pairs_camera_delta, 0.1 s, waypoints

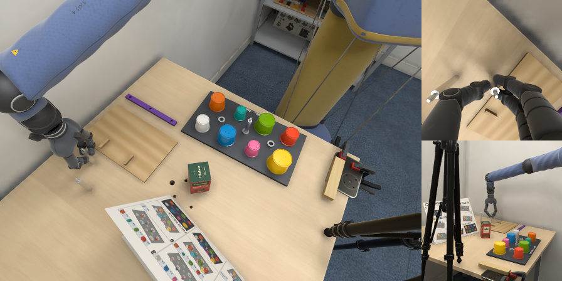R -421 47 752, -7 42 90, -1 -91 42, 2, tips 0 -14 176, 15 11 177, -15 10 177. Base. Camera 783, 7 -49 -87

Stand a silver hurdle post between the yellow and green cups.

position x=+12 y=-14 z=-25 rotation rx=-0.3 ry=+0.4 rz=+0.3 grip=-2 thumb thumb_x=+0 thumb_y=+5 thumb_z=-2 index index_x=+0 index_y=-4 index_z=-2 middle middle_x=+0 middle_y=-4 middle_z=-1 | base forward=+0 left=+0 turn_left=+0.0
